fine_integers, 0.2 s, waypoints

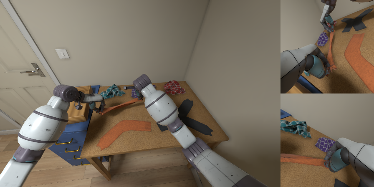R 758 -65 939, 0 0 -100, 99 -16 0, 0, tips 22 53 151, 29 72 153, 6 70 153. L 666 225 937, 0 1 -100, -70 71 1, 0, tips 21 -52 152, 29 -71 155, 6 -68 153. Base. Head -6 41. Camera 167 -8 1505, 75 -8 -66, -10 -99 0
75846,-6485,93858,-23899,-20386,42,0,2232,5332,15067,2908,7220,15339,631,7028,15255,66562,22465,93708,-11892,29026,159,0,2146,-5215,15165,2908,-7103,15472,622,-6765,15253,0,0,0,-1009,7204

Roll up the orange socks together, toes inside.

73816,-6585,94058,-23882,-20372,123,0,2377,7022,14365,2889,5880,14835,656,6568,15057,64722,22249,93908,-11891,29074,191,0,2376,-7228,14340,2881,-5311,14768,656,-6286,15038,0,17,0,-1017,7204
